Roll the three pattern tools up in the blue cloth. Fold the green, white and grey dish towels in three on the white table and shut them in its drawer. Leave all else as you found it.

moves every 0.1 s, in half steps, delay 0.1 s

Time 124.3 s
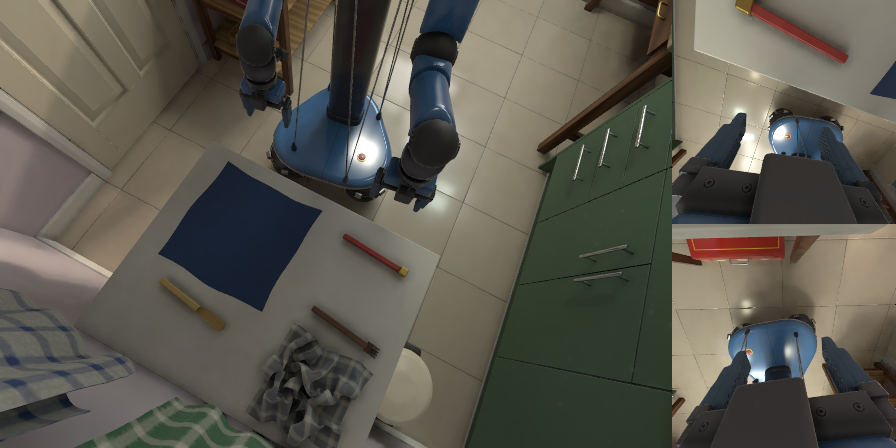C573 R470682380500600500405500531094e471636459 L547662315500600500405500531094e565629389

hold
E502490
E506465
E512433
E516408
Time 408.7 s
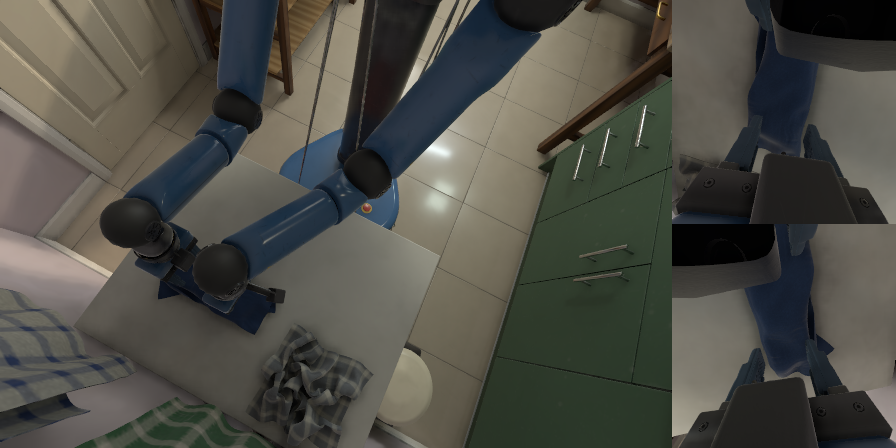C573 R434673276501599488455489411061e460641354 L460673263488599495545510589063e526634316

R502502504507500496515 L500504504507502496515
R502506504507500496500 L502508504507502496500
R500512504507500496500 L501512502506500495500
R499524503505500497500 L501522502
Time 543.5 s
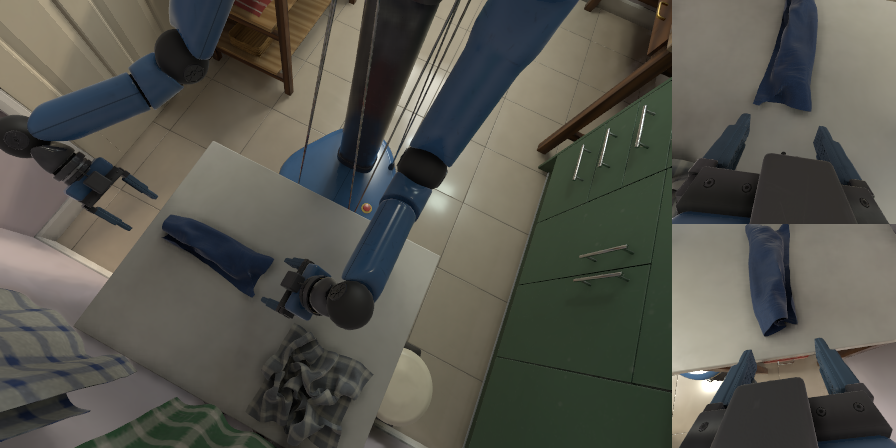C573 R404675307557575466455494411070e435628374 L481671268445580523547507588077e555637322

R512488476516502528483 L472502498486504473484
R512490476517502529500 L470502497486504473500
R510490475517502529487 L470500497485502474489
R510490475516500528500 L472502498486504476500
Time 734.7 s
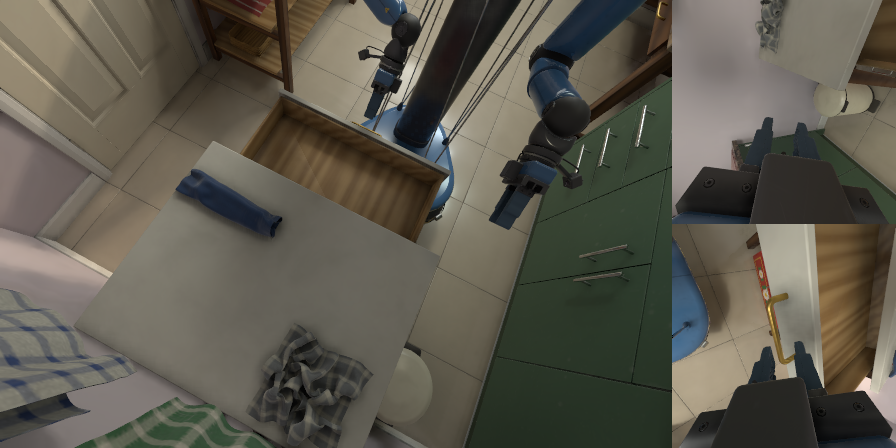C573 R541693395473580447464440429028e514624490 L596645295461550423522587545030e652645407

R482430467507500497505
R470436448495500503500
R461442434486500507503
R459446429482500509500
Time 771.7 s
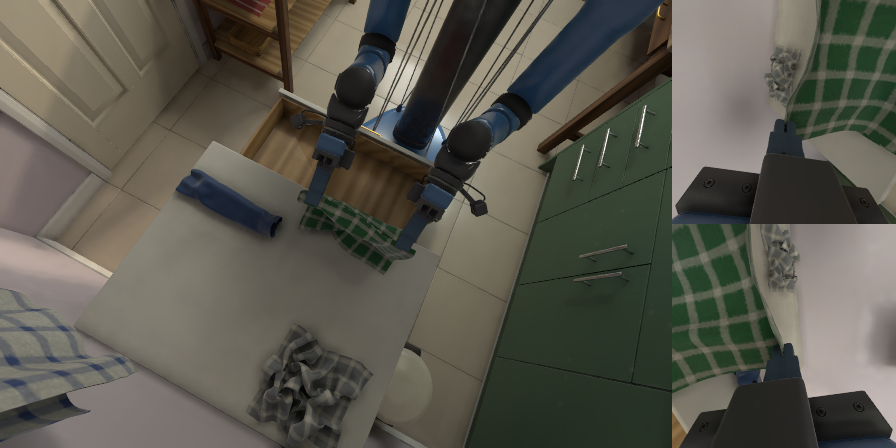C573 R499647304467547419482412456002e541657419 L544647281454547425525588540002e624655374

R492538484507500497500 L493538481509500496500
R494532487507500497500 L494532487505500496500
R496522491 L495522494503500496500
R498512496502500499500 L498512496504500498500
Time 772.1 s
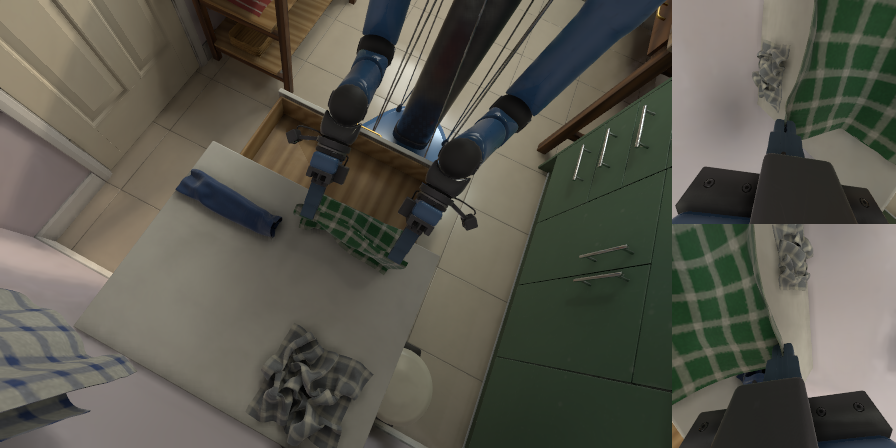C573 R497654300468552421480415452002e539656416 L542654278456552427528585544002e622654371

hold
hold
R500498500
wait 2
R495504489502500499500 L493502490
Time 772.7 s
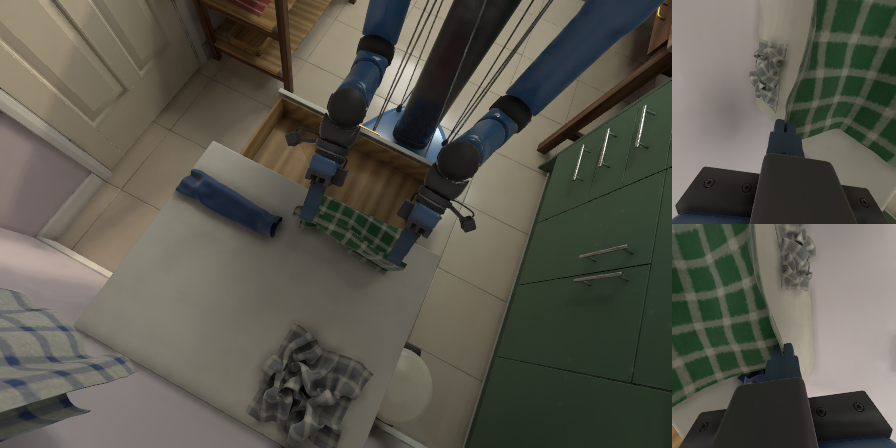C573 R497655300468553421480415451002e539656416 L542655277456554428529584545002e622654370

R489508477 L487508477
R482514462504498500500 L482516462502500499500
R476520454 L475520452504500498500
R474522450504500498500 L474520450504500498500
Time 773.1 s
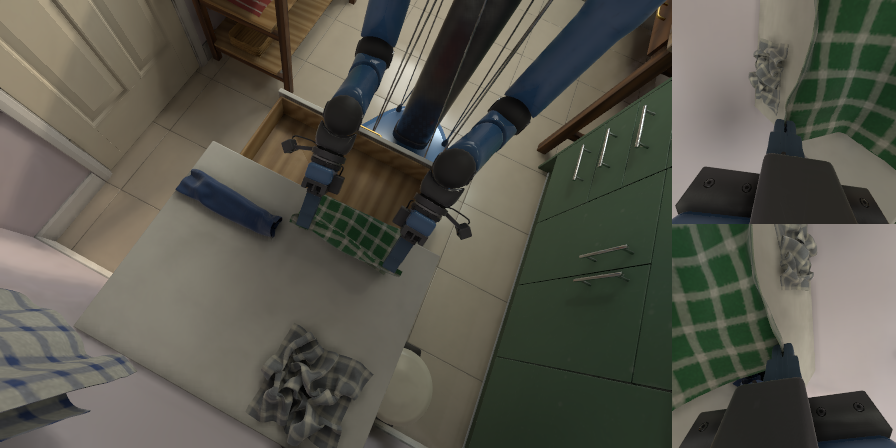C573 R495656296468554422480416450002e537654411 L540657274456554428529584545002e619652367

R476520454504500498500 L476518454504500498500
R481516460504500498500 L481516460
R483514466504500498500 L483514466502500499500
R485514469504500498500 L484514468504500498500
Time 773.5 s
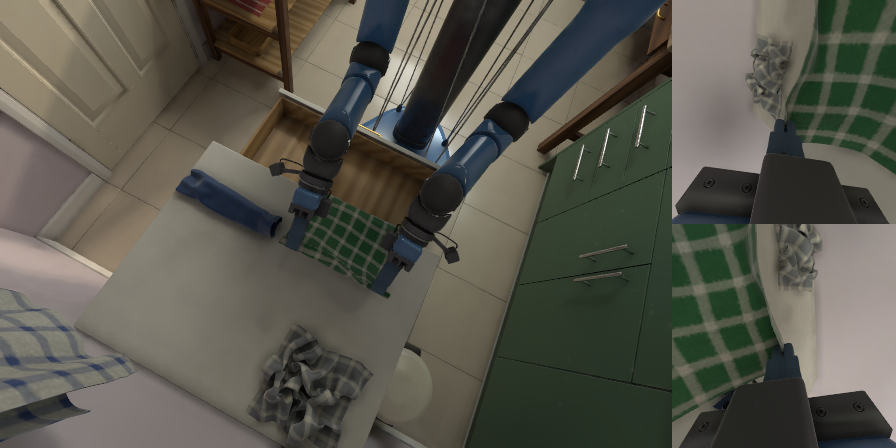C573 R489662284469557424479418447002e534650402 L534662262457556430530583548002e613647359

R483514470 L485514469
R486514476502500499500 L486512476502500499500
R491508482 L492508484502500499500
R497502493502500499500 L497502493
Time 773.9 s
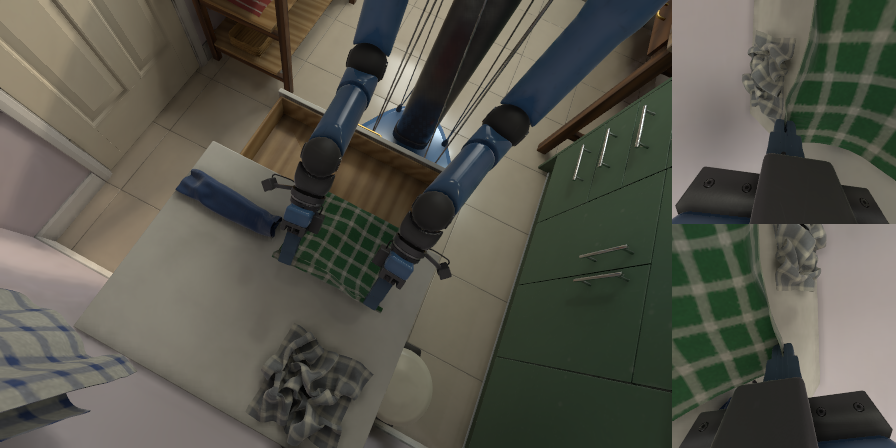C573 R486665278470559425478419446002e531646395 L530665255457558431531581549002e609643354

R500500500
hold
hold
L500500500
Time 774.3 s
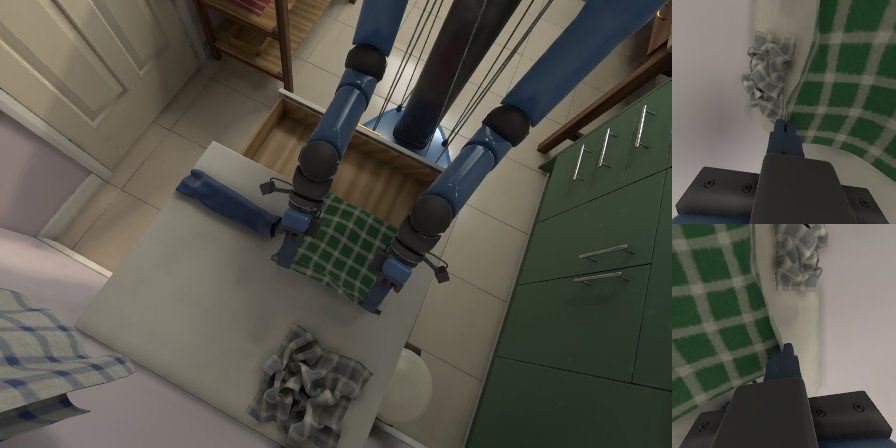C573 R485666277470559425478419445002e530646394 L530665254457558431531581550002e609642353

R502498504 L502498504
R509496514498500501500 L509496514
R516494528 L516494528
R523490542496500502500 L523492542498502501500
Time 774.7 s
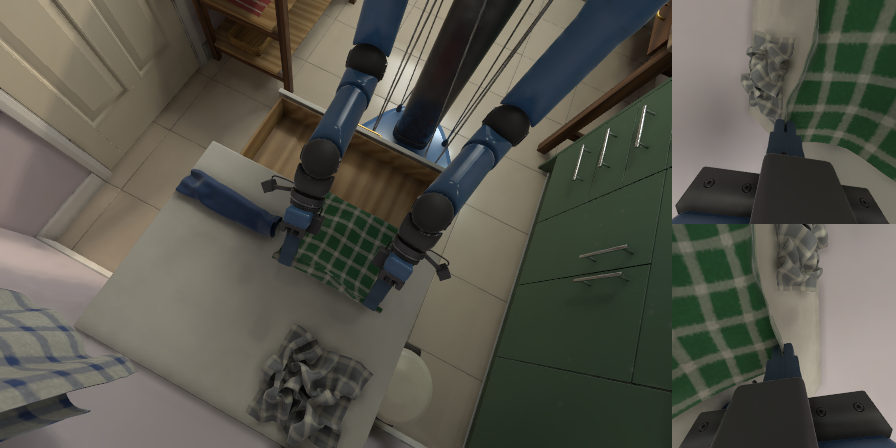C573 R486666278470559425478419445002e531647396 L531665255457558431531581550002e609643354

R525490552496502502500 L527492551
R526494554496502502500 L527496556496500502500
R528498553495500503500 L526500554495500503500
R528504553495500503500 L527504551495500503500
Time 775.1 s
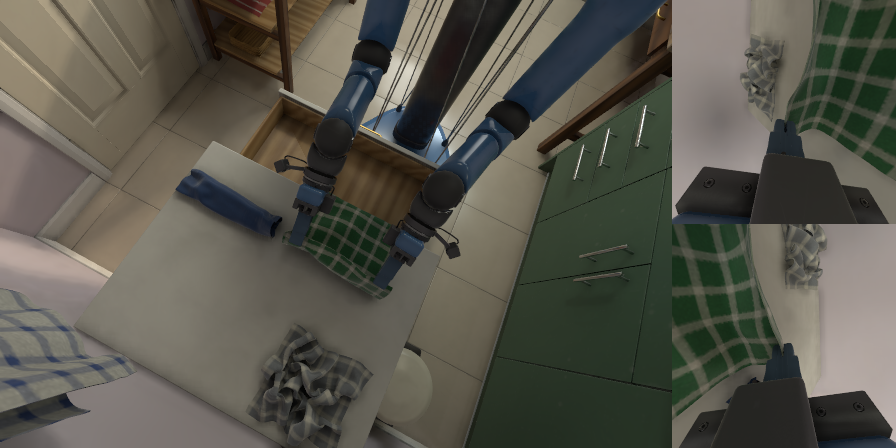C573 R492664290469556423479417448002e535652406 L537664268456556430530583547002e616649363

R525506552495500503500 L527506551495500503500
R525508548495500503500 L524510550495500503500
R524514544495500503500 L522512545495500504500
R520518541495498503500 L522516541495500504500
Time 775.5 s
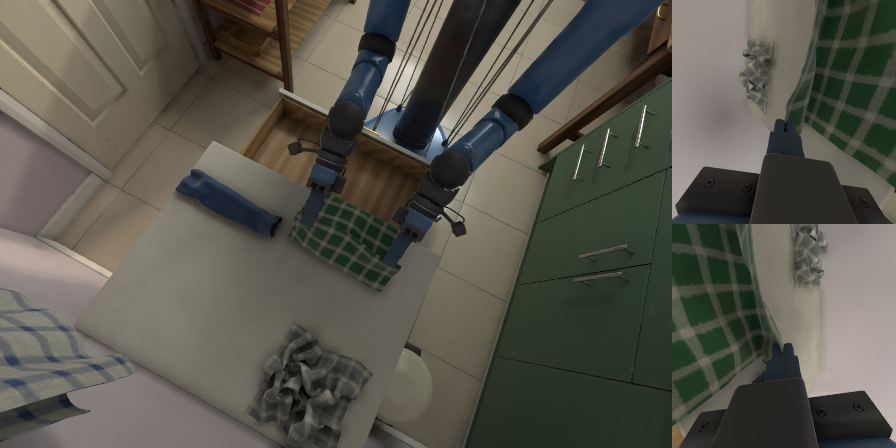C573 R498665301467552421481415452002e541657419 L543665279455552428528585544002e625655373

R519520540494500501500 L519520540495500503500
R519522540492500502500 L518522538493500503500
R517524536493500503500 L517524536494500505500
R517524532493500503500 L516522532495500504500
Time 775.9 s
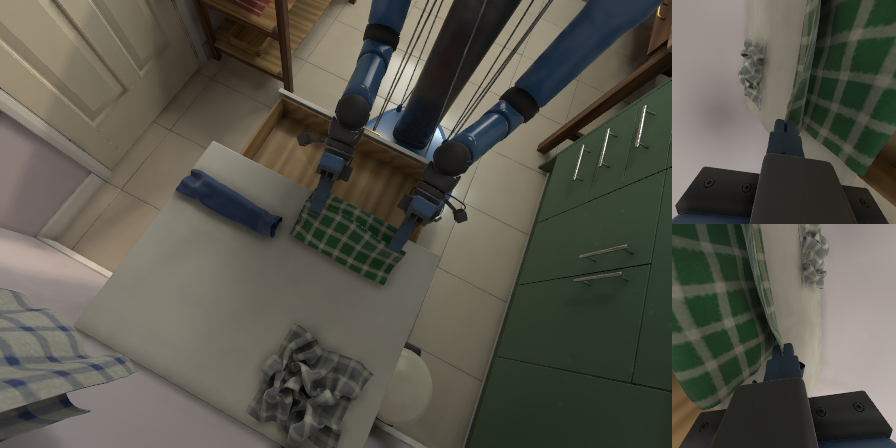C573 R502670310467547418482412456002e545658431 L547670288453548425526588540002e633658382

R516522528495500503500 L516522528495500503500
R513524527495500503500 L516524528493500503500
R512522525495500503500 L512522525493500503500
R510518520495500503500 L510518520
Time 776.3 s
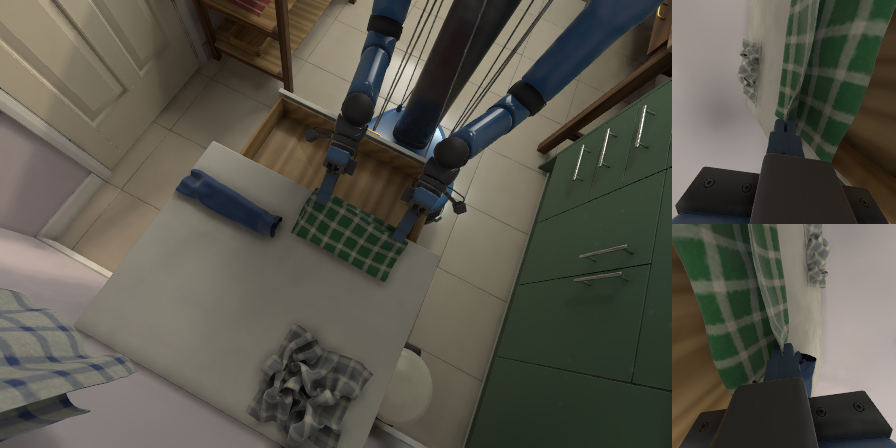C573 R505675317466543416484410460002e548659441 L550675294452543423523590536002e640659388

R506512513 L506512513498500501500
L503504505
R501500502
L500500500
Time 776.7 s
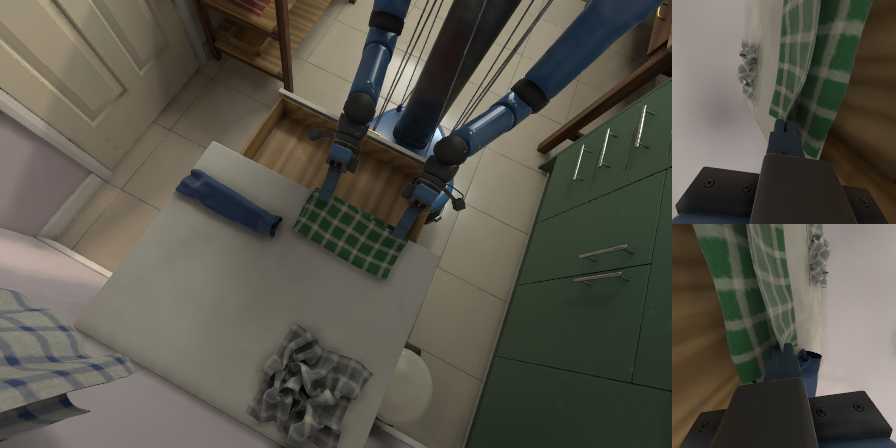C573 R507678319466541415485409462002e549658445 L552677297452541423522591535002e643659391

hold
hold
R502502504497500499500 L502502504499500503500
R504506509 L503506507
R508510516496500502500 L509510514496500502500
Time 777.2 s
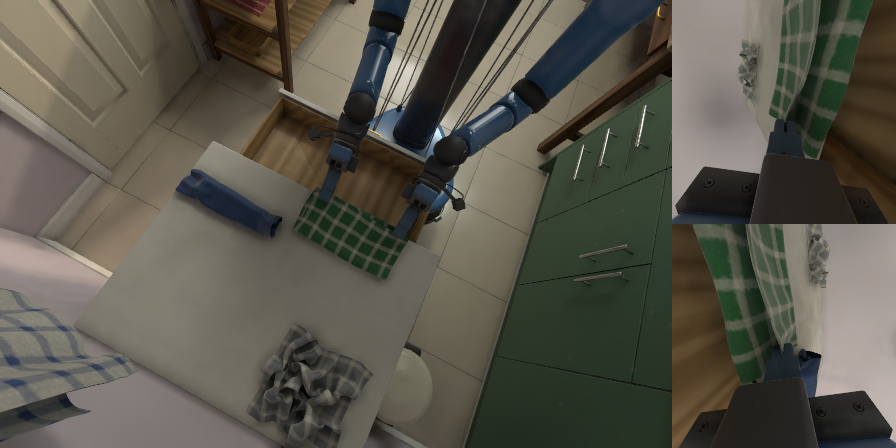C573 R507678319466541415485409462002e549658446 L552677297452541423522591535002e643659391

R510512522496500502500 L511514519496500502500
R510512522496500500500 L509514518497500504500
R506508517 L507510514497500504500
R503506510498498501500
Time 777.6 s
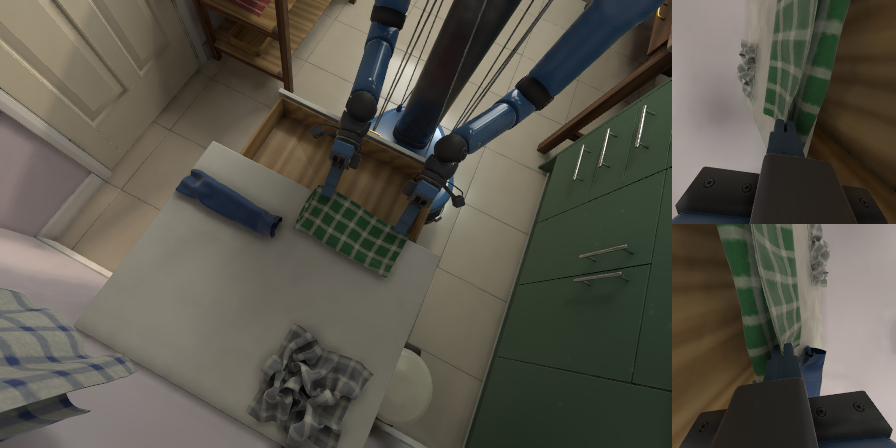C573 R509680324465538414485408465002e550658451 L554680300451538422520592533002e647659393

L501502502
hold
hold
R502498499500502500510 L503498505499498498510
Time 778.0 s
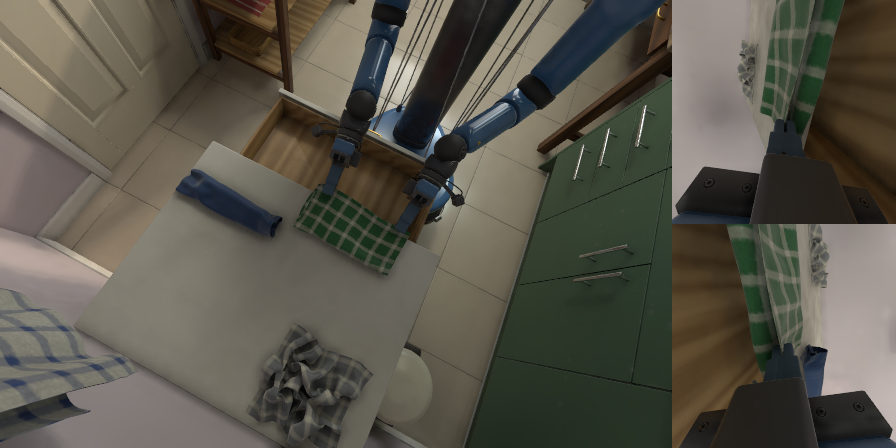C573 R509681325466537414486407465002e551658452 L554681301451537422519593532002e648659394

R502496499500502500513 L505496506499498498513
R502494504 L503494507
R503492507500500500517 L504494509500500500517
R508494516 L508492516
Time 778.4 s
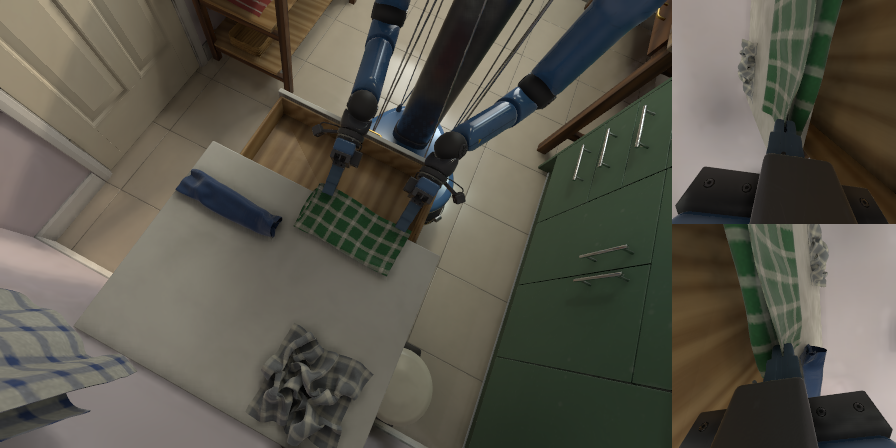C573 R509681325465537414486407466002e551658453 L555681302452538421520593532006e649659395

R513494523500500500508 L511492523498500501504
R515494526 L511496528
R515498526500500500512 L509498527500500500513
R513514523 L505512524
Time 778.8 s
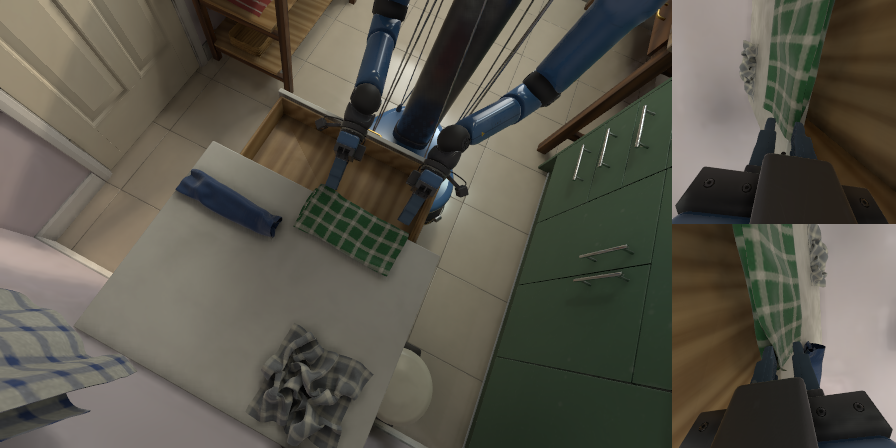C573 R512679329465538414485407465024e552657457 L557679307451537421520593531023e653658397

R510524515498500501506 L499526521500500500506
R504526509 L494526514
R502522504 L494522510
R501512502
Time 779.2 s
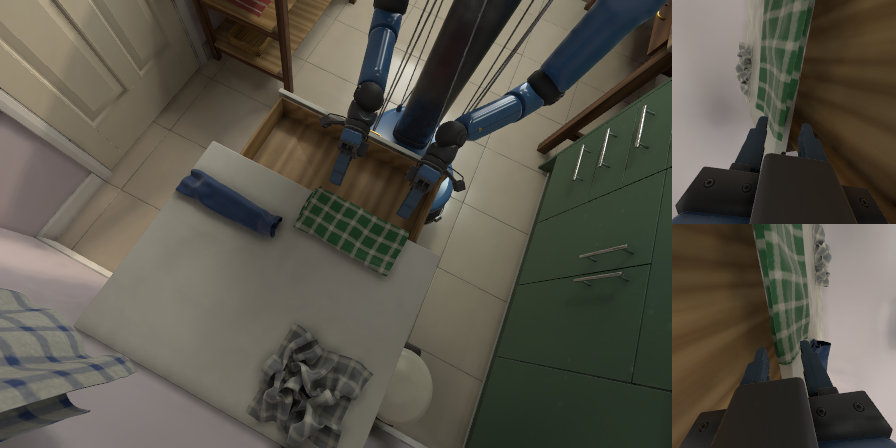C573 R514683333465537414486407466042e552656461 L557683312452537421520593531042e655658397

hold
hold
L500500500
R499500498500500500511 L499500498500500500511
R496502491 L495502489
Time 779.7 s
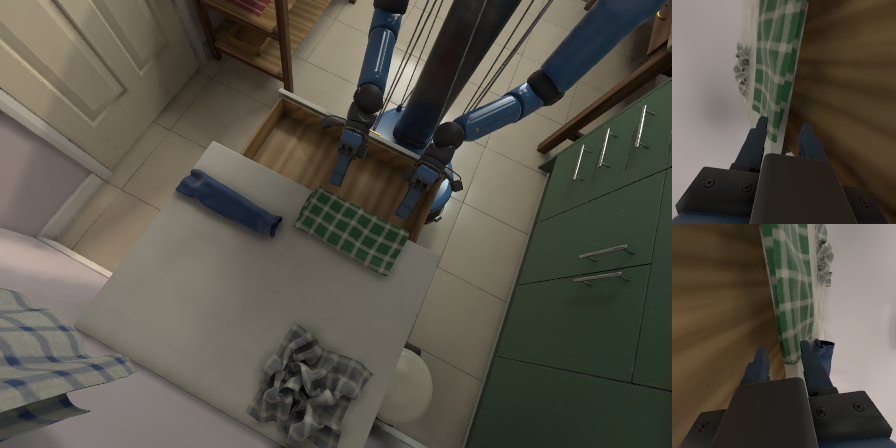C573 R514685333465537414486407466042e552656462 L557685312452537421520593531042e655658397

R489504483502500499520 L490506480502500499520
R488504479 L489506477
R488506479 L489506477
R489502477 L487502477501502502500
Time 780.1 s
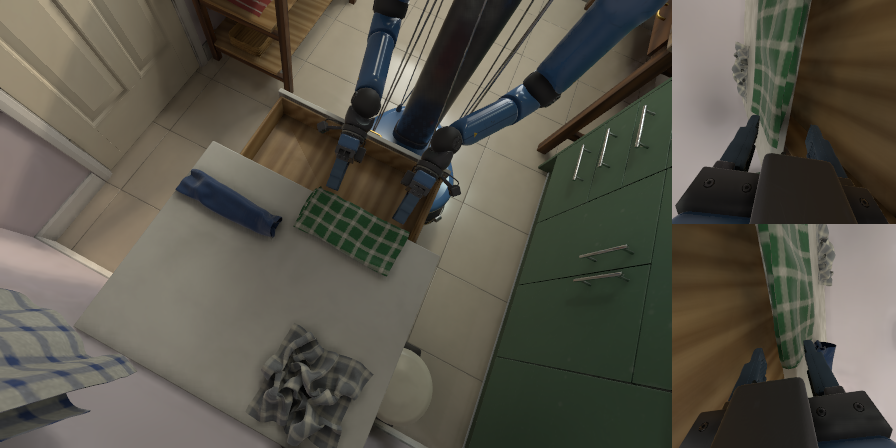C573 R512686330465538414486407465057e552656458 L555686309452538421520593532062e652658396

R489500477501500502500 L490500478
R489498477 L490500478500500500500
R490500478500500500496 L489500477500500500496
R490500480 L490498480
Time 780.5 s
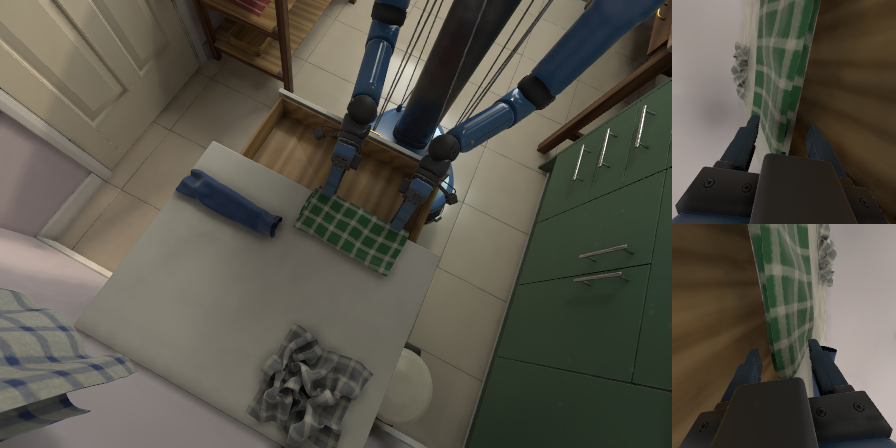C573 R510686325465538414486407465062e551658452 L552686303451538422520593532062e648659394

R491498486500500500483 L491498486500500500483
R497494495 L497496495
R500490500500500500486 L501492502500500500474
R502486504 L503488505
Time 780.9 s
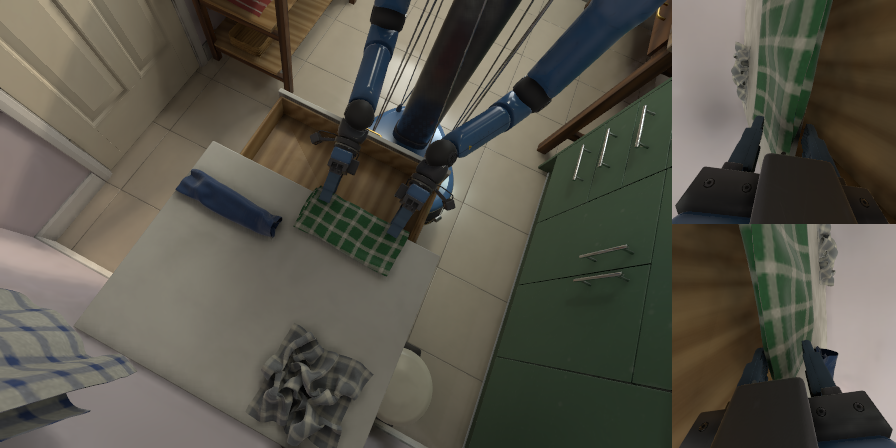C573 R508687322465538415486408464046e550658449 L550687300451538422520592533046e645659392

R503472501495500503484 L502474504496500502484
R504470505 L503472507
R504464505494498505490 L503466507492500502479
R504462505494498505490 L503464507492500502500
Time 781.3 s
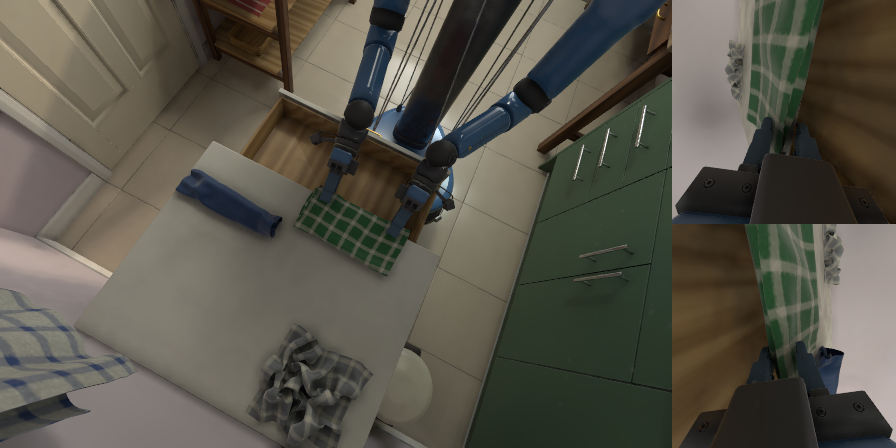C573 R508688323466541415483409462031e550658450 L551688301451541423520591535031e646659392

R504460505492500506490 L503462507492500502469
L503460507
R504458505
hold
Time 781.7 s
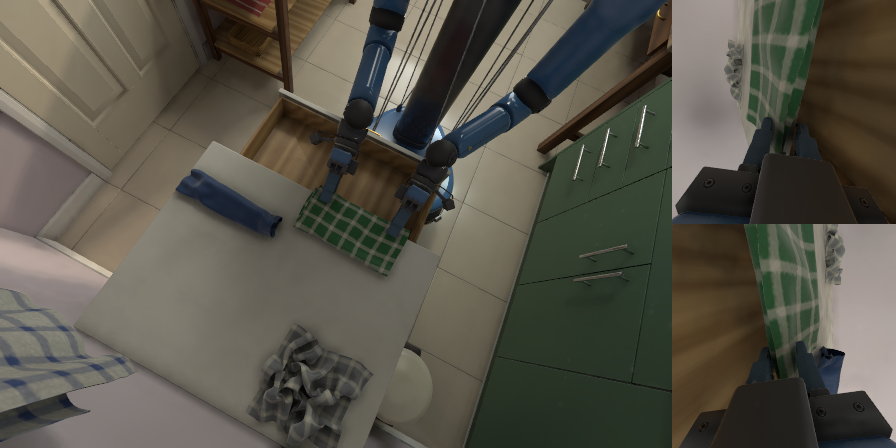C573 R508688323466542416483409461032e550658450 L551688301452541423521591536031e646659393

hold
L503458507
hold
hold
hold
R504458505
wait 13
R504462505491500509510 L503464507490500503510
R504468505491500509518 L503468507490500503518
R504472503 L503472505
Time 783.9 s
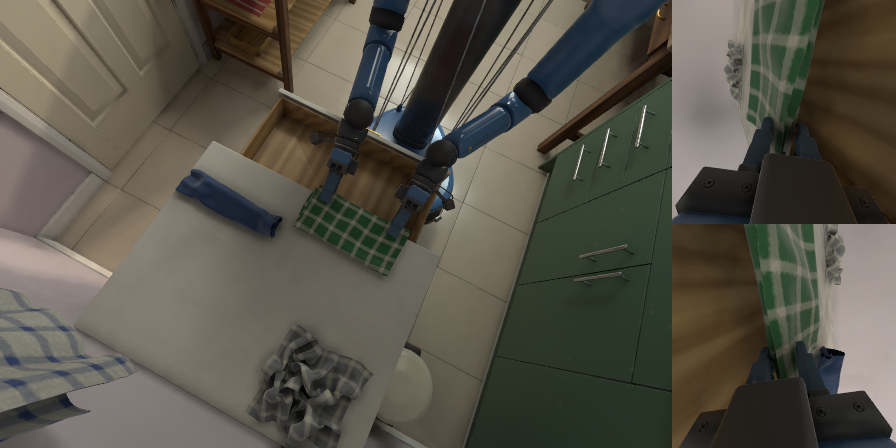C573 R508688323466542416483409461031e550658450 L551688301451541423521591536031e646659393

R504476503492498506527 L503486507494500501518
R504488505 L506506508
R505514511 L504510503
R502516508 L501508502
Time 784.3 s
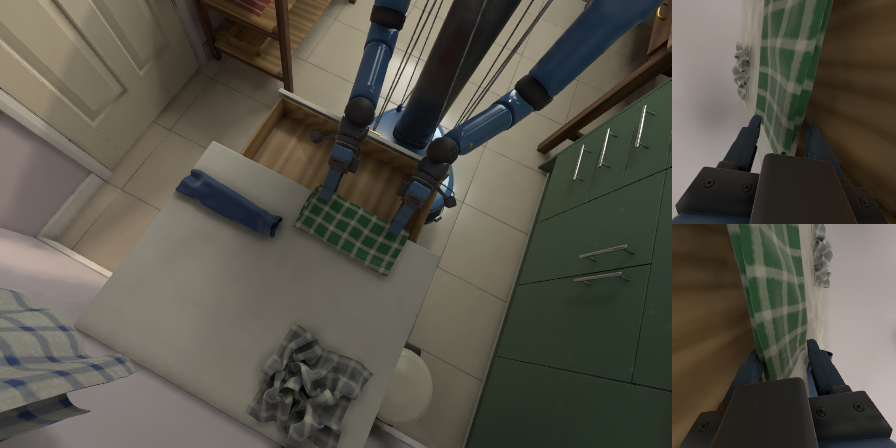C573 R508684322466537414486407466058e550658450 L551685302451538422520593532058e646658393

R501508506 L501502502
R502502508 L503498505
R504500509 L503496507
hold
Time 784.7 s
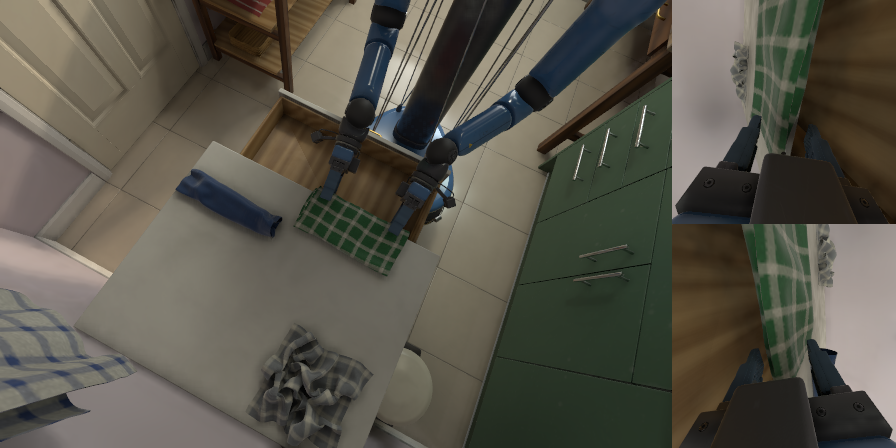C573 R509686324466537414486407465058e551658451 L551687302451538421520593532058e647659393

hold
hold
hold
hold
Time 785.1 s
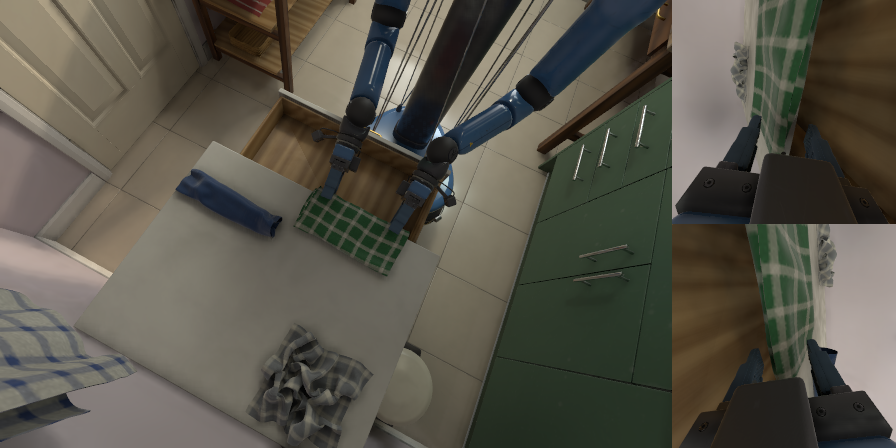C573 R509687324466538414486407465058e551658452 L552687303451538421520593532058e647659393

L500496500
L500496500
L500496500
hold
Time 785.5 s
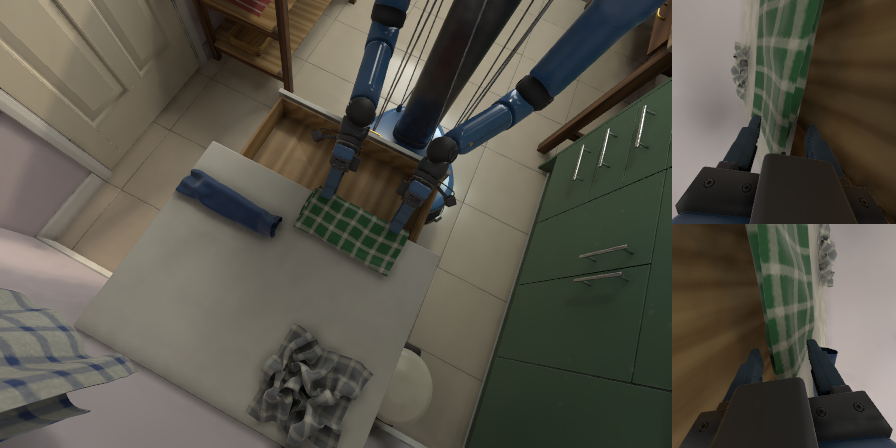C573 R509687324466538414486407465058e551658452 L552687303451538421520593532058e647659393

hold
R500498500500500500496 L500498500500500500497
R498498496 L498498496
R497496493 L497498493
R496496491500502500488 L497496493500500500490
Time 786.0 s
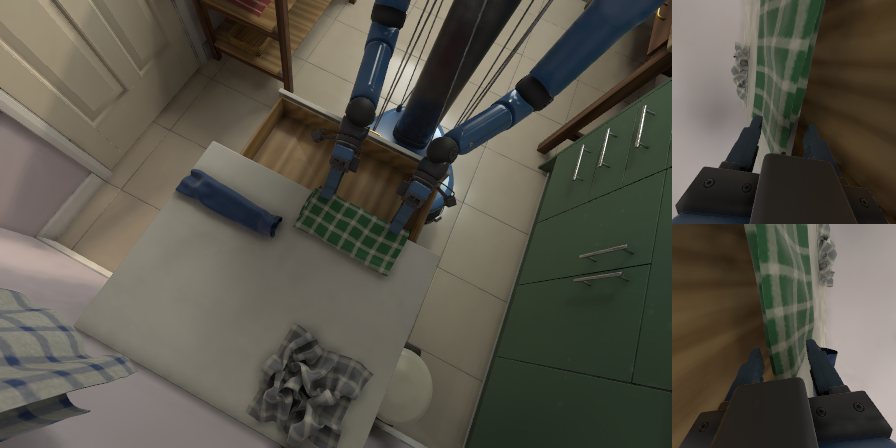C573 R509686324466538414486407465054e551658451 L551686302451538421520593532055e647659393

R498494496 L499494498
R501490502500500500490 L501492502500500500489
R503490505 L503492505
R503490505500500500489 L503490505500500500490
